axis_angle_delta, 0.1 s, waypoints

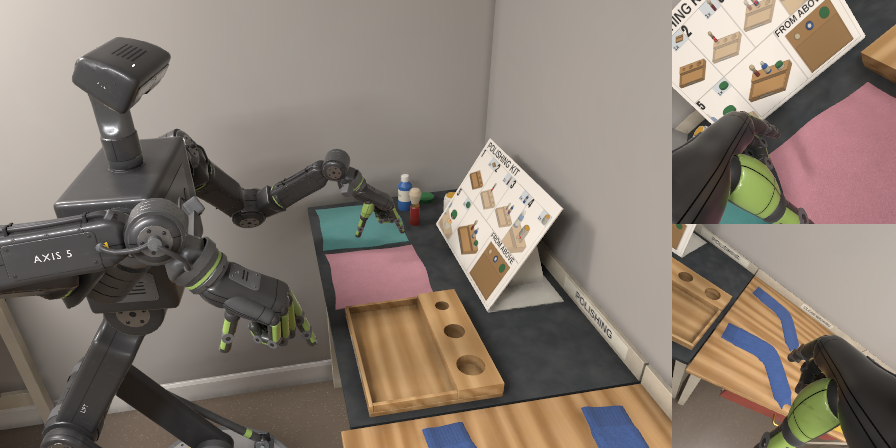R 300 -393 366, 0 0 -100, 100 0 0, 72, tips 15 -12 123, 15 106 124, 6 43 74, -10 40 66, -21 39 60. L 517 303 101, 0 -4 -100, -100 -3 0, 72, tips 15 12 123, 15 -106 124, 6 -44 74, -10 -40 66, -22 -39 60. Base. Camera 405 -964 880, 0 86 -51, 100 -3 -7

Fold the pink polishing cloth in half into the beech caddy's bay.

right position: 0.0 -0.1 0.0; thumb: 0.0 0.0 0.0; index: 0.1 0.0 0.0; middle: 0.0 0.0 0.0; ring: 0.0 0.0 0.0; little: 0.0 0.0 0.0
left position: -0.7 1.5 -0.2; rotation: 0.98 0.12 0.15 1.7; gripper: 7.2; thumb: 0.0 0.0 0.0; index: 0.1 0.0 0.0; middle: 0.0 0.0 0.0; ring: 0.0 0.0 0.0; little: 0.0 0.0 0.0
base: 0.0 0.0 0.0
